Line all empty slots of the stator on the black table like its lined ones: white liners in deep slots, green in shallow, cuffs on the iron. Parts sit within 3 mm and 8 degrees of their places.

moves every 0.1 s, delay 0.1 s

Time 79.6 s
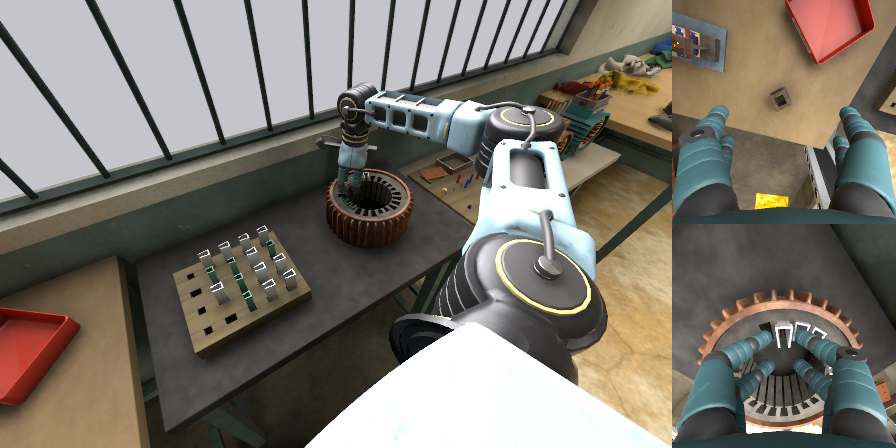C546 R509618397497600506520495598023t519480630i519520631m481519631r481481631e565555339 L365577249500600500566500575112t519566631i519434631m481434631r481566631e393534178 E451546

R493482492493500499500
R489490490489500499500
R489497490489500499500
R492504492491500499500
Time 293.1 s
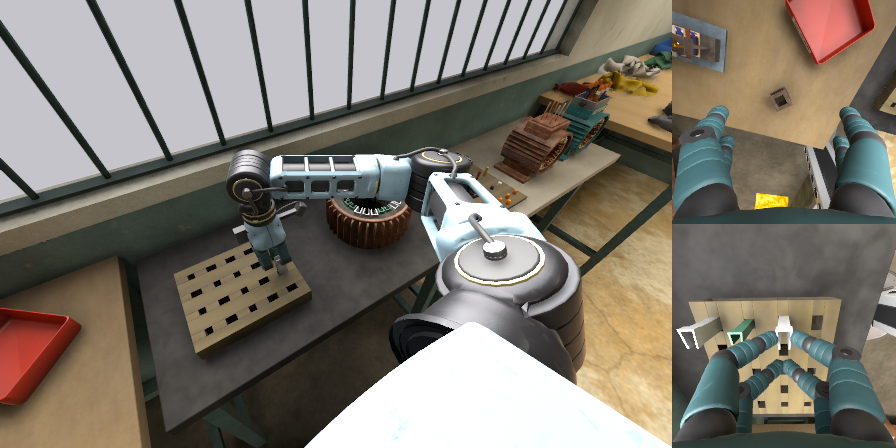C546 R465624340500600500553500415010t518487630i519514630m481505631r481493630e542574342 L365578249500600500566500575112t519566631i519434631m481434631r481566631e393533178 E451546

R502438500500499500500
R503435502500498500500
R509445507500495499500e500473505
R516462514500493499500
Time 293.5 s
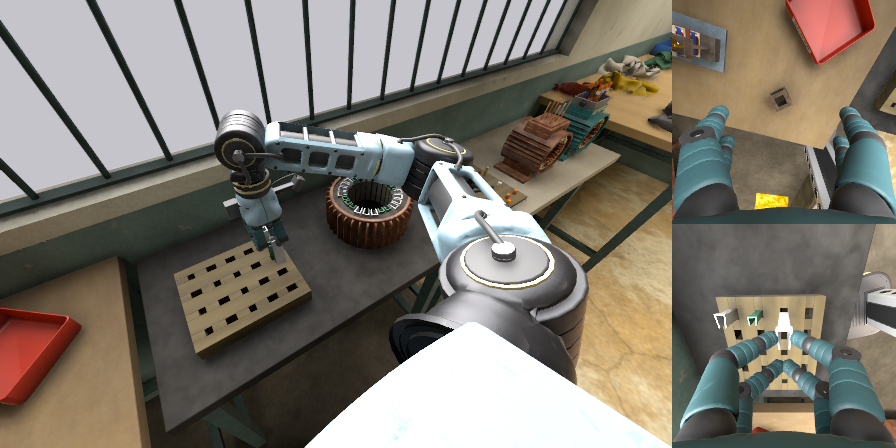C546 R466606341499600500554501416010t518487630i519514630m481505631r481493630e541568344 L365578249500600500566500575112t519566631i519434631m481434631r481566631e393533178 E451546

R527479526499491499500
R537491537499489500500
R547497548499488500500
R555500556500488500500
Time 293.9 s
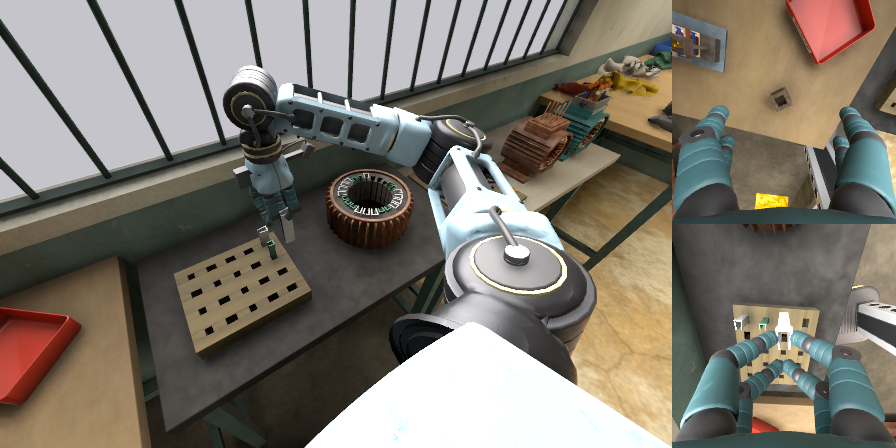C546 R473596348500600500562500422010t518487630i519514630m481505631r481493630e547562344 L365578249500600500566500575112t519566631i519434631m481434631r481566631e394533178 E451546

R559500560500488499500
R561500563500488499500
R561499563500487499500
R562499564501487499500
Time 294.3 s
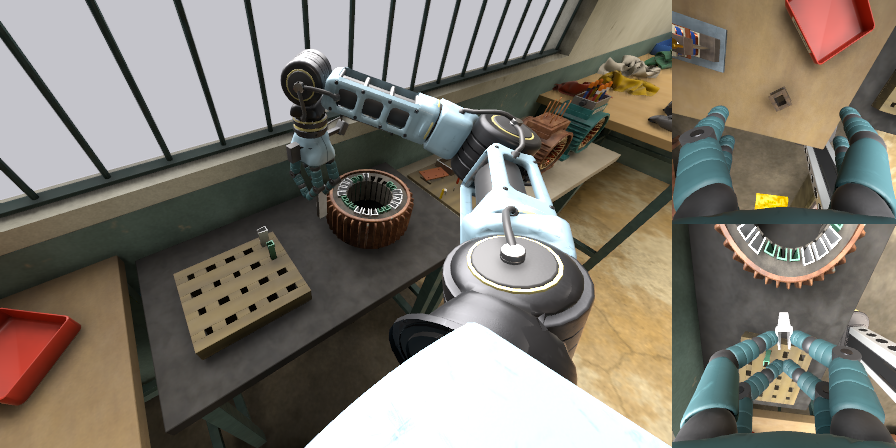C546 R491596367500600498572499431010t518487630i519513630m481505631r481493630e560559340 L365578249500600500566500575112t519566631i519434631m481434631r481566631e393533178 E451546

R562500563501488499500
R561500563501488499500
R557500558501488498500
R550500551501489498500
